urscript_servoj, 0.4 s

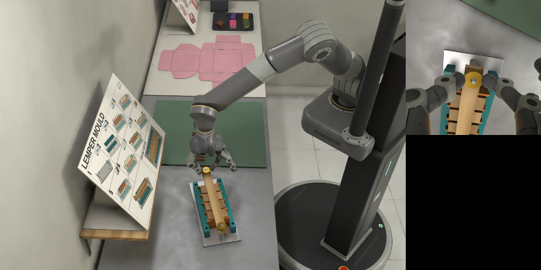R joints -88 42 -31 96 12 59 148, 299 530 97, 0 0 -100, -47 -88 0, 23, tips 0 -24 175, 30 94 176, 0 22 178, -30 95 176. Torso joints 710. Base. Camera -471 1307 1269, 52 -52 -68, -72 -70 -2
servoj([-1.5437, 0.7357, -0.5454, 1.6678, 0.2010, 1.0238, 2.5862])
rq_move(216)
set_thumb([0.000, -0.024, 0.175])
set_index([0.030, 0.094, 0.176])
set_middle([0.000, 0.022, 0.178])
set_ring([-0.030, 0.095, 0.176])
set_torso([0.710])
set_base([0.000, 0.000, 0.0000])

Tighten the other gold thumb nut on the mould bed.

servoj([-1.3876, 0.6876, -0.3228, 1.6680, 0.0143, 0.9725, 1.8734])
rq_move(205)
set_thumb([0.000, -0.027, 0.175])
set_middle([0.000, 0.025, 0.178])
set_base([0.000, 0.000, 0.0001])
